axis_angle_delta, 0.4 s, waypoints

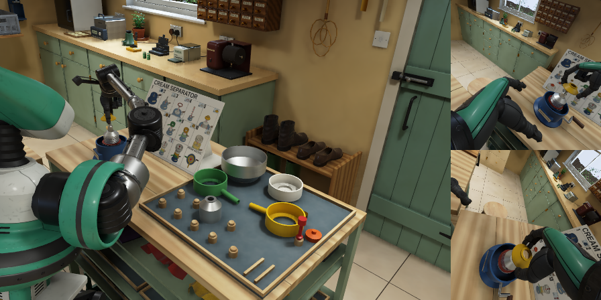R 673 69 186, -2 0 -100, 91 42 -1, 52, tips 15 13 125, 24 80 125, 6 80 125, -10 41 61, -21 40 55. L 577 243 171, 25 -78 -57, -95 -31 1, 96, tips 15 12 123, 23 -106 124, 6 -106 125, -10 -40 66, -21 -39 60. Base. Camera -562 -569 738, 88 13 -45, 17 -98 5

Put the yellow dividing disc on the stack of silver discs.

right position: 0.4 0.0 -1.0; rotation: -0.05 -0.72 -0.69 1.0; gripper: 3.7; thumb: 0.0 0.5 -0.1; index: 0.0 -0.3 0.0; middle: 0.0 -0.1 -0.1; ring: 0.0 0.0 0.0; little: 0.0 0.0 0.0
left position: 0.0 -0.1 0.1; thumb: 0.0 0.0 0.0; index: -0.1 0.0 0.0; middle: 0.0 0.0 0.0; ring: 0.0 0.0 0.0; little: 0.1 0.0 0.1
base: 0.0 0.0 0.0
